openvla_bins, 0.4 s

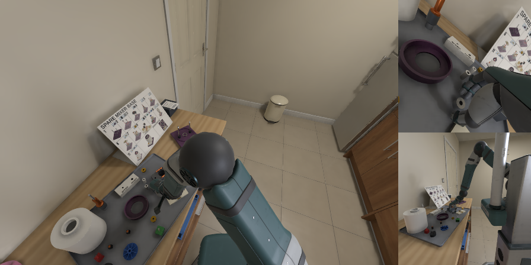R -196 304 764, -2 68 73, -76 -49 43, 35, tips 15 22 124, 24 72 125, 6 72 125. Base. Camera 780, 0 -70 -71

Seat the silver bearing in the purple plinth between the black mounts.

128 128 128 128 128 128 73 128 132 128 128 124 128 128 124 128 128 128 128
